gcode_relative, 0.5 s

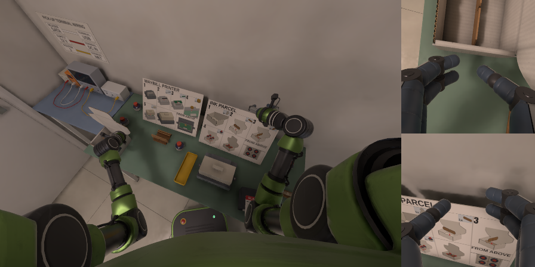R 534 -355 374, 79 -24 -56, -29 -96 0, 44, tips 0 -31 145, 12 30 146, -12 30 146. L 568 405 123, 26 34 -90, 89 -45 9, 22, tips 0 20 145, 12 -19 147, -12 -19 147. Base. Camera 100 -9 929, 51 -7 -86, -13 -99 0

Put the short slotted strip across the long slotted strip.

T1 G91 G1 X0.1 Y-0.7 Z-0.3 A0.0 B0.0 C0.0 S44.2
T2 G91 G1 X-11.0 Y-113.0 Z-2.8 A1.5 B-2.7 C-0.4 S21.9
